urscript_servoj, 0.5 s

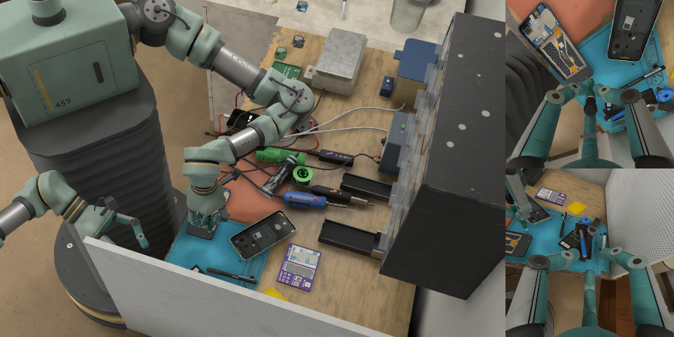R joints 78 31 -126 142 15 -94 -131, 411 -30 141, 71 50 -50, 49 -86 -15, 36, tips 0 -26 146, 23 13 147, -22 12 146. L joints 61 40 -75 124 112 -122 -18, 386 162 98, 0 0 -100, 77 64 0, 6, tips 0 14 146, 10 -5 147, -8 -3 146. Torso joints 377. Base. Camera 1015 -79 1259, -50 29 -82, 48 87 1
servoj([1.3554, 0.5435, -2.2063, 2.4824, 0.2594, -1.6422, -2.2802]) # right
rq_move(191) # right
set_thumb([0.000, -0.026, 0.146]) # right
set_index([0.023, 0.013, 0.147]) # right
set_middle([-0.022, 0.012, 0.146]) # right
servoj([1.0710, 0.6984, -1.3078, 2.1705, 1.9507, -2.1306, -0.3195]) # left
rq_move(244) # left
set_thumb([0.000, 0.014, 0.146]) # left
set_index([0.010, -0.005, 0.147]) # left
set_middle([-0.008, -0.003, 0.146]) # left
set_torso([0.377])
set_base([0.000, 0.000, 0.0000])

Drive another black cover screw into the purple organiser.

servoj([1.3557, 0.5432, -2.2060, 2.4824, 0.2604, -1.6423, -2.2803]) # right
set_thumb([0.000, -0.025, 0.146]) # right
set_index([0.022, 0.013, 0.146]) # right
servoj([0.9594, 0.6741, -1.1613, 2.1640, 2.0152, -2.2977, -1.3182]) # left
rq_move(194) # left
set_thumb([0.000, -0.019, 0.122]) # left
set_index([-0.021, 0.018, 0.117]) # left
set_middle([0.020, 0.020, 0.118]) # left
set_base([0.000, 0.000, 0.0001])
